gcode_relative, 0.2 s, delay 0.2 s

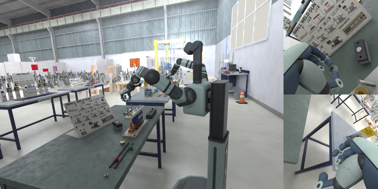R 509 -409 314, 0 0 -100, 98 -20 0, 26, tips 13 13 91, 13 66 91, 5 37 62, -8 34 55. L 473 349 254, 1 0 -100, -95 -30 -1, 6, tips 14 -25 90, 15 -51 92, 5 -38 53, -9 -36 47. Base. Camera -319 1126 518, 62 -76 -19, -78 -62 -6

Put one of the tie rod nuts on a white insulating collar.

T1 G91 G1 X0.0 Y0.0 Z0.0 A0.0 B0.0 C0.0 S25.9
T2 G91 G1 X0.0 Y0.0 Z0.0 A0.0 B0.0 C0.0 S0.0
M100 (base) 22.3 -55.3 4.2
